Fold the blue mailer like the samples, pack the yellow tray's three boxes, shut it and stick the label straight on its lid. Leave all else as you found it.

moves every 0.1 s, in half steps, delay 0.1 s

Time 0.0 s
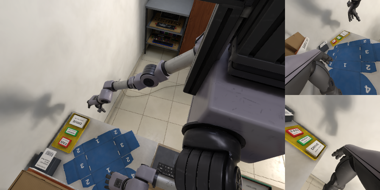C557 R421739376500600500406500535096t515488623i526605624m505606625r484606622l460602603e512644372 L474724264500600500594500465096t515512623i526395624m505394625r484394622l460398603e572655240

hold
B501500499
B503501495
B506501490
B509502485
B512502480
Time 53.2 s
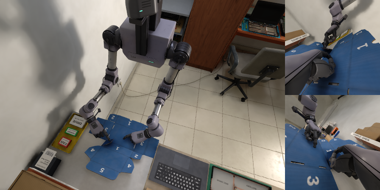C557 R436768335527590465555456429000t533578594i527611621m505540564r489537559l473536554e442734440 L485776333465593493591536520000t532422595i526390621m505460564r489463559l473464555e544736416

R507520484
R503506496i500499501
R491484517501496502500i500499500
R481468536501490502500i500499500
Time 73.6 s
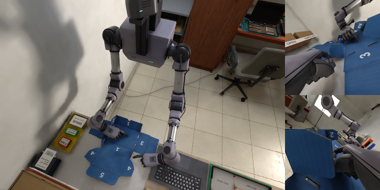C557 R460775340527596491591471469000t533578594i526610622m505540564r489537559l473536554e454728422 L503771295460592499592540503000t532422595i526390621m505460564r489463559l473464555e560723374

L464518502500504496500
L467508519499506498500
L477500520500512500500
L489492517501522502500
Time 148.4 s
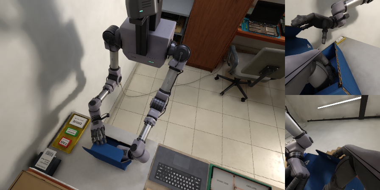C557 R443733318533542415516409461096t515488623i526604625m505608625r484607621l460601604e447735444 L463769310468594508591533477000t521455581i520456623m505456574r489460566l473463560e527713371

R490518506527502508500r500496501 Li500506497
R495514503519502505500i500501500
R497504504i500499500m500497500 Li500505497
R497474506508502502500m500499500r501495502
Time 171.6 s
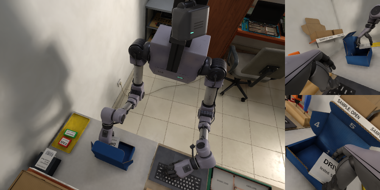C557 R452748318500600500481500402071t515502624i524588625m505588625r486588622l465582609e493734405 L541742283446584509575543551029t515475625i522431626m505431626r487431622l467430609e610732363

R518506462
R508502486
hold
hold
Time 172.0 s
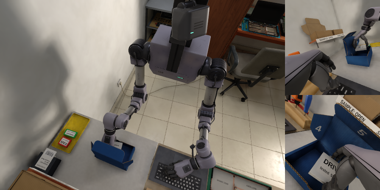C557 R455749312500600500482500402071t515502624i524588625m505588625r486588622l465582609e498731398 L541742283446584509575543551029t515475625i522431626m505431626r487431622l467430609e610732363

hold
hold
R496520493
R494542485
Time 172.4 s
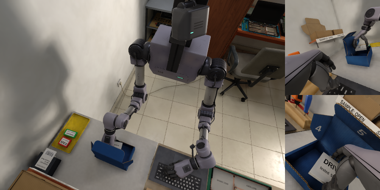C557 R455749312500600500481500402071t515502624i524588625m505588625r486588622l465582609e498731398 L541742283446584509575543551029t515475625i522431626m505431626r487431622l467430609e610732363

R496558489
R500558496
R500560500
R500556500
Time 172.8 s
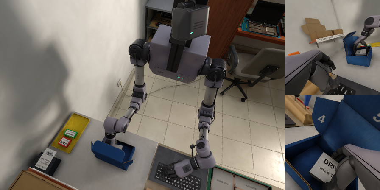C557 R455760310500600500482500402071t515502624i524588625m505588625r486588622l465582609e497732400 L541742283446584509575543551029t515475625i522431626m505431626r487431622l467430609e610732363

R500542500
R500526500
R500512500
R500504500
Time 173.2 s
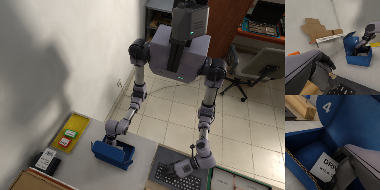C557 R455768310500600500482500402071t515502624i524588625m505588625r486588622l465582609e497733402 L541742283446584509575543551029t515475625i522431626m505431626r487431622l467430609e610732363

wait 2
Rt500510500i500494500m500497500
Rt500503500i500498500m500499500r500499500
Rt500499500i500501500m500501500r500501500
Rl500501500
Ri500501500m500501500r500501500l500502500
Rt500499500i500501500m500501500r500502500
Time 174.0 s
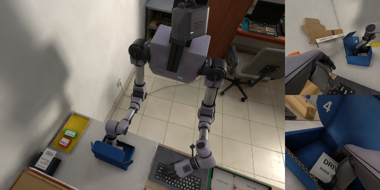C557 R455769310500600500481500402074t515500624i524589625m505590625r485589622l464582609e497733402 L541742283446584509575543551029t515475625i522431626m505431626r487431622l467430609e610732363

Rt500497500i500503500m500503500r500503500l499503500
Rt500495500i501506500m500505500r500505500l499504500
Rt500498500m500505500l499506499
Rt500501500i500503500r500503500l499505499
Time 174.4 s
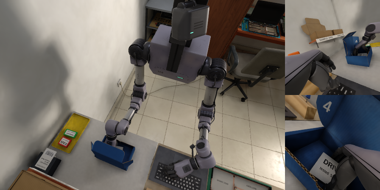C557 R455769310500600500481500402083t515496624i525594625m505593625r485593622l463587609e497733402 L541742283446584509575543551029t515475625i522431626m505431626r487431622l467430609e610732363

Rl499506498
hold
R500494500
R501462502
R501428502
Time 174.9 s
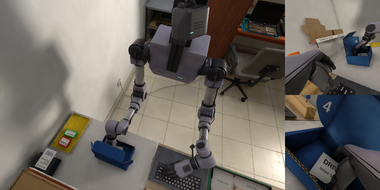C557 R455768310500600500481500402082t515498624i525596625m505595625r485595622l462594607e497733402 L541742283446584509575543551029t515475625i522431626m505431626r487431622l467430609e610732363

R501408502
R499414503
R499444503
hold
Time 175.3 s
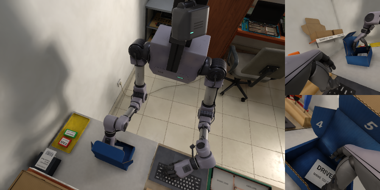C557 R455752310500600499481499402082t515498624i525596625m505595625r485595622l462594607e498731398 L541742283446584509575543551029t515475625i522431626m505431626r487431622l467430609e610732363

hold
hold
hold
R487494542t500501500i500499500m500499500r500499500
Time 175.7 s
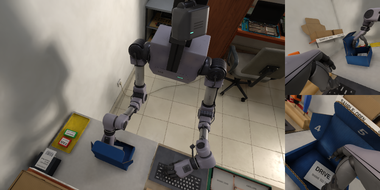C557 R455749310500600500481500402082t515498624i525596625m505595625r485595622l462594607e497731397 L541742283446584509575543551029t515475625i522431626m505431626r487431622l467430609e610732363

R472488582
R455488596500508500500
R443490578502518499500
R429494558502528499500
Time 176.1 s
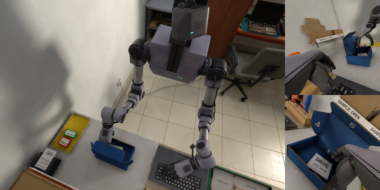C557 R450747323500600499480499402081t515499624i525595625m505595625r485594622l462594607e491734408 L541742283446584510575543551029t515475625i522431626m505431626r487431622l467430609e610732363

R420498545500536500500
R416500542500540500500
R417500540500542500500
R420500533501540502500
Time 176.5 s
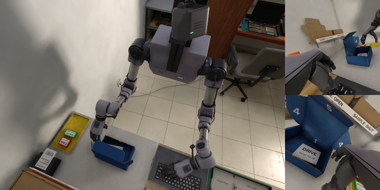C557 R434747333500600500457500410081t515499624i525595625m505595625r485594622l462594607e476734421 L541742283446584509575543551029t515475625i522431626m505431626r487431622l467430609e610732363

R422500528501540502500
R431502516500540500500
R438502505500540500500
R447502491501540502500
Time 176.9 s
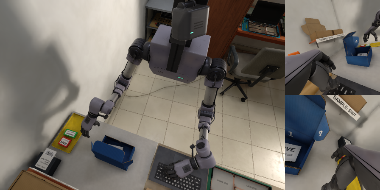C557 R418747339501600500433500426081t515499624i525595625m505595625r485594622l462594607e464731426 L541742283446584509575543551029t515475625i522431626m505431626r487431622l467430609e610732363

R451502482501540502500
R453502478501540502500
R456502479500540500500
R456502479500538500500
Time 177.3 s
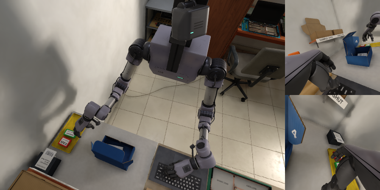C557 R407747336500600500414500448081t515499624i525595625m505595625r485594622l462594607e463730416 L541742283446584509575543551029t515475625i522431626m505431626r487431622l467430609e610732363

R453502478501538502500
R452500479501540502500
R453502478501540502500
R453502478501540502500
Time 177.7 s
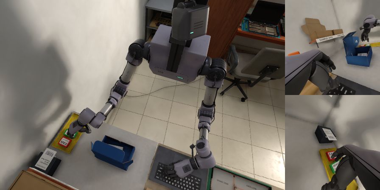C557 R397748332501600500403501474081t515499624i525595625m505595625r485594622l462594607e461726404 L541742283446584509575543551029t515475625i522431626m505431626r487431622l467430609e610732363

R453502478500540500500
R452502479498540501500
R454500480499540503500
R454502480501540502500
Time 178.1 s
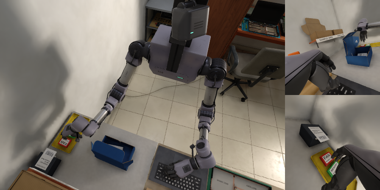C557 R388748327501600500400501503081t515499624i525595625m505595625r485594622l462594607e458719392 L541742283446584509575543551029t515475625i522431626m505431626r487431622l467430609e610732363

R452502479500538500500
R448508485500534500500
R447514495501526502500
R441526510501516502500
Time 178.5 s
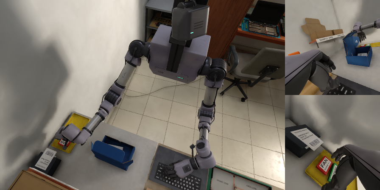C557 R378749323501600500405501530081t515499624i525595625m505595625r485594622l462594607e454707379 L541742282446584509575543551029t515475625i522431626m505431626r487431622l467430609e610732363

R442532519
R461522517500502500500
R485508506
hold
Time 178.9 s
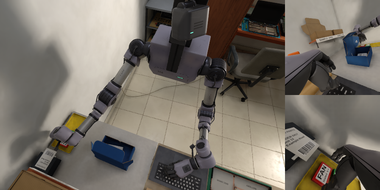C557 R367754325500600500407500537081t515499624i525595625m505595625r485594622l462594607e448698374 L541742283446584509575543551029t515475625i522431626m505431626r487431622l467430609e610732363

hold
R501522502498498501500
R501542502495498503500
R502550503493496504500
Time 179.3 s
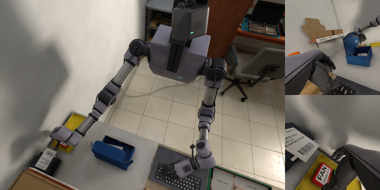C557 R366755325500600499407500537081t515499624i525595625m505595625r485594622l462594607e448697374 L541742283446584509575543551029t515475625i522431626m505431626r487431622l467430609e610732363

R501542502493496504500
R498534501493496504500
R500526500493496504500
R501524502495496503500
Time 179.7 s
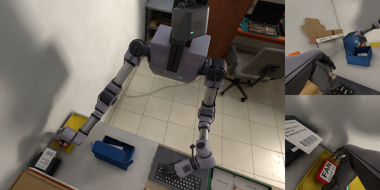C557 R366764325498600495406500534081t515499624i525595625m505595625r485594622l462594607e449701376 L541742283446584509575543551029t515475625i522431626m505431626r487431622l467430609e610732363

R501522502494498501500
R500512500
hold
hold
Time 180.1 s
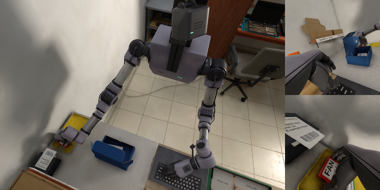C557 R367768325497600491405500533081t515499624i525595625m505595625r485594622l462594607e450703378 L541742283446584509575543551029t515475625i522431626m505431626r487431622l467430609e610732363

R500502500t500504500i500497500m500498500r500499500l500499501
Rt500507500i499493500m500495500r500496500l501496502
Rt500507500m500494500l501497501
Rt500507500i499494500r500496500
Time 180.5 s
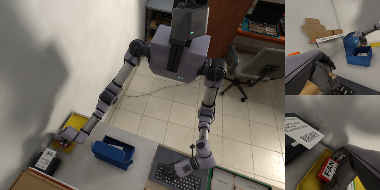C557 R366768325496600491406500533073t515504624i524590625m505592625r485592622l463592608e450703378 L541742283446584509575543551029t515475625i522431626m505431626r487431622l467430609e610732363

Rt500501500i500499500m500495500r500496500l501497501
Rm500495501r500496500l501496500
Rm500499501r500496500l501496500
Rt500508501i500496501r500495500l501497499
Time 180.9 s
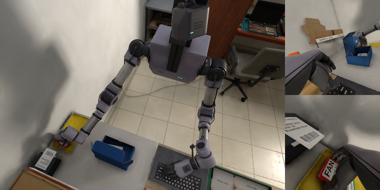C557 R366768325496600491405500533070t515504624i524589625m505588625r486588622l464584611e450703378 L541742283446584509575543551029t515475625i522431626m505431626r487431622l467430609e610732363

Rt501513501i500494501m500499500
Rt501516500i499493500m500498500r500499500l500501498
hold
Rm500497500
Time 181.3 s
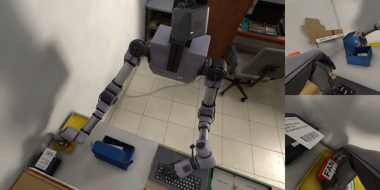C557 R366768325496600491406500533068t515506624i524589625m505589625r486587622l465582609e450703378 L541742283446584509575543551029t515475625i522431626m505431626r487431622l467430609e610732363

Rt500513499i499492500
hold
hold
R500492500
R503480501500498500500
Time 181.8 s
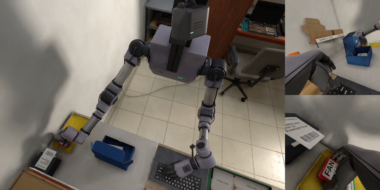C557 R366768325496600491406499533067t515507624i524589625m505589625r486588622l464583609e450703378 L541742283446584509575543551029t515475625i522431626m505431626r487431622l467430609e610732363

R503458501
R505448502500496500500
R521452504500484500500
R540470510502472499500
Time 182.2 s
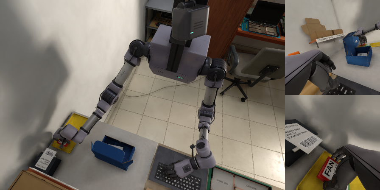C557 R367761326496600491405499531067t515507624i524589625m505589625r486588622l464583609e450707381 L541742283446584509575543551029t515475625i522431626m505431626r487431622l467430609e610732363

R555482517503464501500
R558486518503462501500
R558486518503460501500
R559484515503460501500
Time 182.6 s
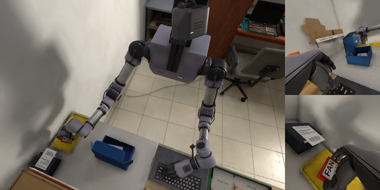C557 R377756329497600492400498509067t515507624i524589625m505589625r486588622l464583609e454718394 L541742283446584510575542551029t515475625i522431626m505431626r487431622l467430609e610732363

R557486516502460499500
R559486515502460499500
R557486516503460501500
R557488516501460502500
